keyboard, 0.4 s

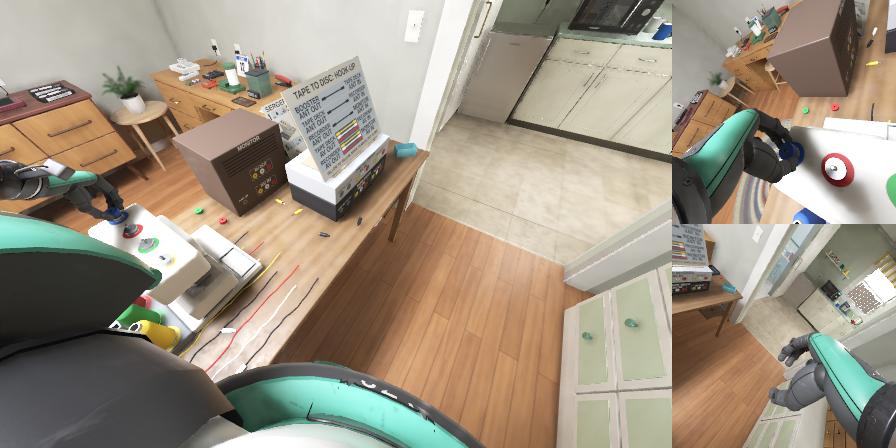R 475 99 62, 5 99 13, 33 -14 93, 44, tips 16 17 125, 24 76 125, 6 76 125, -10 40 66, -21 39 59. L -541 381 362, 0 100 -1, 15 -1 -99, 20, tips 18 -28 124, 24 -62 125, 6 -63 125, -10 -40 62, -21 -40 55. Base. Head 20 48. Camera 643, -1 77 64, 100 2 0

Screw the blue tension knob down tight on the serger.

L> d1 e27 l1 x16 thumb 0 -11 -8 index -1 6 -4 middle 0 5 -3 ring 0 0 -4 little -1 0 -2
